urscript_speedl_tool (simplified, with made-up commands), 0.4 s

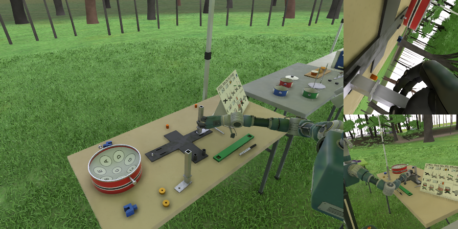R 173 718 1086, -57 27 77, -80 1 -59, 20, tips 15 27 125, 24 62 125, 6 62 126, -10 43 56, -22 42 51. Base. Camera 822, -1 52 85, 100 1 0

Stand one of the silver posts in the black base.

speedl(in_tool([-0.010, -0.001, -0.027, 0.00, 0.00, 0.00]), a=5)
rq_move(166)
set_thumb([0.001, -0.021, 0.000])
set_index([0.000, 0.023, 0.001])
set_middle([0.000, 0.026, 0.000])
set_ring([0.001, -0.001, 0.003])
set_little([0.000, 0.000, 0.000])
set_base([0.000, 0.000, 0.000])
